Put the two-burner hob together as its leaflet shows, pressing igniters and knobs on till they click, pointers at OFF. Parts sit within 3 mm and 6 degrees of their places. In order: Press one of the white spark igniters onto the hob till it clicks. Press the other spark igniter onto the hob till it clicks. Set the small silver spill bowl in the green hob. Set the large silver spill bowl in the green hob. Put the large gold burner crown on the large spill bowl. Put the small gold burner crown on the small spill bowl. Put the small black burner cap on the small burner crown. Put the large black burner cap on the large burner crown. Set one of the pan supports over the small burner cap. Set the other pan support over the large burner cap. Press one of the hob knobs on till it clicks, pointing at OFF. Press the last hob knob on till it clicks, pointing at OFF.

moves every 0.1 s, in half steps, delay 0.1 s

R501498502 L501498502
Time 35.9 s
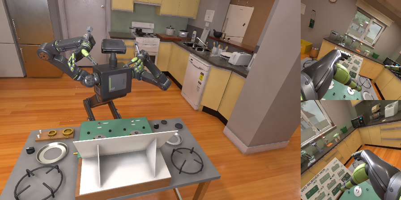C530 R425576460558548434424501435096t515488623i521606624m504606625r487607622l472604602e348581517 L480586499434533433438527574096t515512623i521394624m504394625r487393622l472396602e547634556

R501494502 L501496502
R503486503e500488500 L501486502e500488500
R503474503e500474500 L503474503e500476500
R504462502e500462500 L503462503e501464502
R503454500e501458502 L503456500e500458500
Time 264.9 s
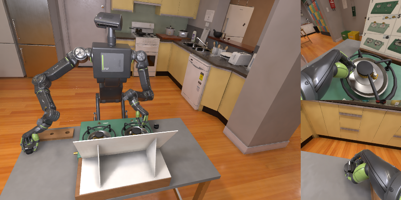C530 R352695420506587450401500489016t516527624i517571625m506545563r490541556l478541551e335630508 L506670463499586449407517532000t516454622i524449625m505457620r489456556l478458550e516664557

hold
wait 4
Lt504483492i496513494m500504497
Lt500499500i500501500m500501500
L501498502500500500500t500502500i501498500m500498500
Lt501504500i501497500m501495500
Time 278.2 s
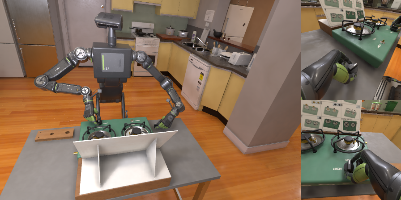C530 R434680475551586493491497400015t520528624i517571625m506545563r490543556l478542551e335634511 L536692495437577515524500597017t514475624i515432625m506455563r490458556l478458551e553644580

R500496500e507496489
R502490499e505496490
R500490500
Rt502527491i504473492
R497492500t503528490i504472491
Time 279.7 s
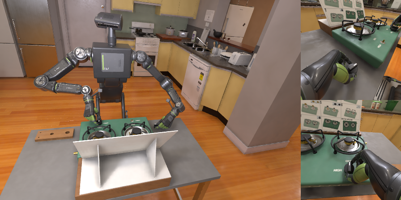C530 R434678474550587494491498400021t515523625i514573625m506545563r490543556l478542551e336633509 L536692495437577515524500597017t514475624i515432625m506455563r490458556l478458551e553644580

Rt500493500i501503500m500500506r500498506l501498506
Rt500499500m500500506r500499504l501498505
R495490504m500499505l500500502 L498490501500498500500
R490472503i500499500m500499504r500500502l500500502 L497474503500494500500
R477460491t500488500i500512500 L494464502500484500500
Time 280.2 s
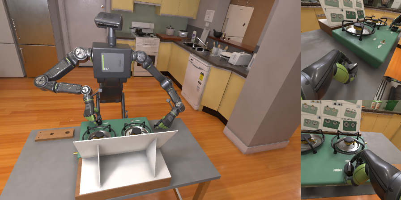C530 R434677474549587494491499400033t515514624i515579625m506544572r490540562l478539556e336633509 L536692495437576515523500597017t514475624i515432625m506455563r490458556l478458551e553643581

R457458471499502498500t500483500i500517500m500500501r500500502l501499502 L488462502500472500500
R439462449499504496500t500486500r500500502l501500502 L486464502499466498500
R430466436499504493500r500500502 L484464503499464498500
R427468429499504493500r500500502 L484464503500464500500t504470489r500499499
R424468428498504494500 L483464501498464501500
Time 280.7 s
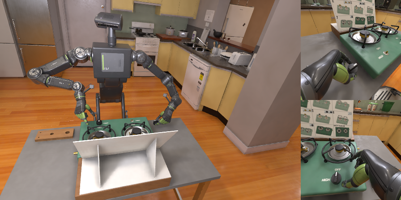C530 R422668464552585493488499401057t515498624i515596625m506543574r490540565l479539559e326620512 L534683494436577499499500600017t514475624i515432625m506455563r490458556l478458551e556639593

R424468428498504494500 L482468500497464500500e514466538
R425466427498504494500 L479470500499464498500
R425466427498504494500 L474470501500466500500
R425468427499506493500 L472472500500466503500
R424468428499506493500 L472474498498464501500
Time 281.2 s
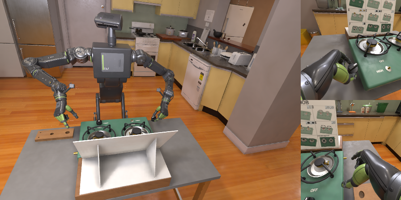C530 R402659444556582490485498401057t515497624i515596625m506543574r490540566l479539559e318606518 L528674493441578478466501594017t515475624i515432625m506455563r490457556l478458551e558632602

R424468428498504494500 L472476498500462500500
R428468430498504494500 L471478496500462500500
R430470433498506494500 L468480496500464500500
R442474444 L468478496499464498500
R458482460497502497500 L468478496499464498500
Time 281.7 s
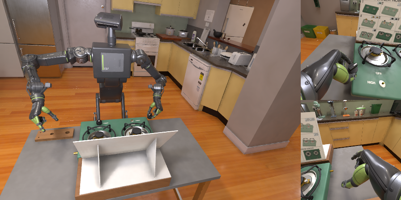C530 R382651425560579487480498402057t515497624i515596625m506543574r490540566l479539559e317602519 L520668492451577459437501577017t515475624i515432625m506455563r490457556l478458551e543650604

R476488478499502498500 L468480496500464500500e429556463
R491494492e502494496 L468480496502464499500e430550457
L468478496502464499500
L468478496499466498500
L466480497499466498500
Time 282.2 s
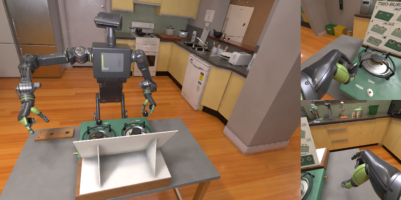C530 R376649418561578485479498402057t515497624i515596625m506543574r490540566l479539559e317601517 L512663490469577445414502551017t515475624i515432625m506455563r490457556l478458551e522664594

L466480497500464500500e430524442
L468478496500464500500e450514435
R504496502 L469478495499466498500e456508435
L476488497499472498500e458504454
L487506500500484500500
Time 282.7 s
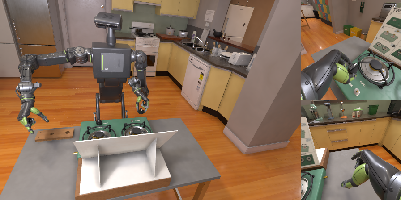C530 R376649418561578485479498402057t515497624i515596625m506543574r490540566l479539559e317601517 L504657488489577437402502520017t515475624i515432625m506455563r490457556l478458551e505670579

L496516501500494500500
L500510503500498500500
hold
hold
hold
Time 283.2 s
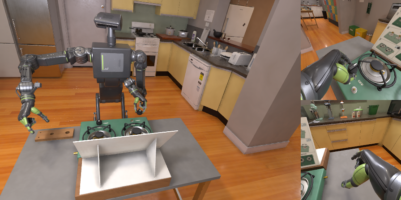C530 R376649418561578485479498402057t515497624i515596625m506543574r490540566l479539559e317601517 L502659488494577436401503512017t515475624i515432625m506455563r490457556l478458551e501671578

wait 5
R504498502 L504500502
L506500500
hold
hold
hold
L491508505
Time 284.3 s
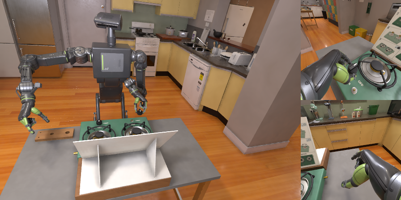C530 R376649418561578485479498402057t515497624i515596625m506543574r490540566l479539559e317601517 L502659488494577436401503512017t515475624i515432625m506455563r490457556l478458551e502671578

L482518507
L477524507
L475526508
L475528508500498503500
L475528508
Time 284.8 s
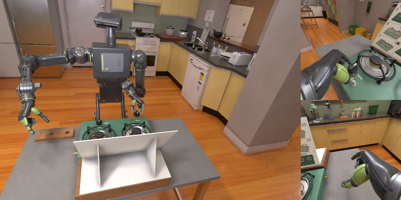C530 R376649418561578485479498402057t515497624i515596625m506543574r490540566l479539559e317601517 L497665489494577436401502512017t515475624i515432625m506455563r490457556l478458551e499671582

L477526507e493500514
L477526507e495500512
R503496503 L481524506e493500511
L485520504
hold
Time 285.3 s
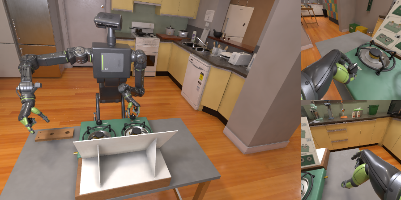C530 R376649419561578485479498402057t515497624i515596625m506543574r490540566l479539559e317601517 L491673490494577436401501511017t515475624i515432625m506455563r490457556l478458551e497671586

hold
L501498502
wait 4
L503502500498502501500
L504506499
L504508499500502503500e513498500
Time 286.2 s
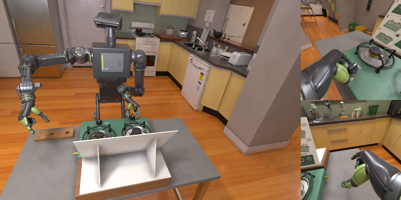C530 R376649419561578485479498402057t515497624i515596625m506543574r490540566l479539559e317601517 L490674490493576436401501512017t515475624i515432625m506455563r490457556l478458551e497671587

L504508499e522498495
L503510500500500500500e522498495
L500512503e517500496
hold
L501502502
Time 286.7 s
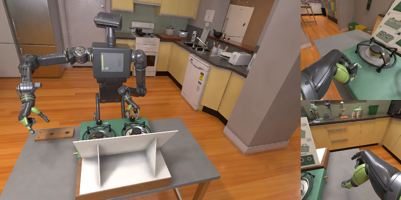C530 R376649419561578485479498402057t515497624i515596625m506543574r490540566l479539559e317601517 L490677490492576436401500512017t515475624i515432625m506455563r490457556l478458551e501670586

hold
hold
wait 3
L501502502500504500500
L501506502500508500500
L503510503e521496506
